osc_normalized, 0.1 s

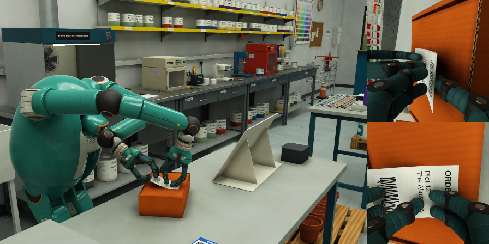R 537 -137 896, -31 -4 -95, 94 14 -31, 6, tips 0 -14 145, 12 9 145, -12 9 145. L 469 -137 913, 84 0 -55, -54 -9 -83, 5, tips 0 14 147, 12 -8 146, -12 -8 146. Base. Camera 948 -1391 1438, -27 94 -23, 96 28 1

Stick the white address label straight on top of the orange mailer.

[-0.001, 0.000, 0.002, 0.000, 0.000, 0.000, 0.48, 0.000, -0.007, 0.001, 0.000, 0.007, 0.001, 0.000, 0.009, -0.003, -0.016, -0.003, -0.001, 0.000, 0.000, 0.000, 0.83, 0.000, 0.006, 0.001, 0.000, -0.007, 0.000, 0.000, -0.007, 0.000, 0.000, 0.000, 0.000]
